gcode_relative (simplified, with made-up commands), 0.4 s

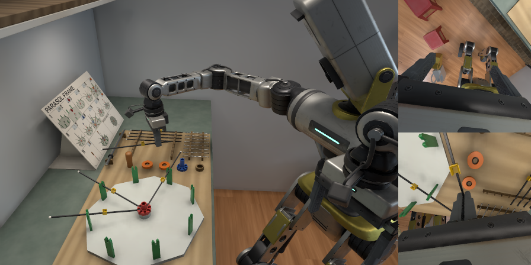R 410 -447 144, -6 4 -100, -5 -100 -3, 2. L 282 199 322, 0 0 -100, 0 -100 0, 110. Base. Camera 650 372 701, -38 -77 -52, -90 43 3

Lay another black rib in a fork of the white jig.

T1 G91 G1 X57.7 Y86.1 Z-1.4 A-0.1 B-3.1 C14.6 S0.3
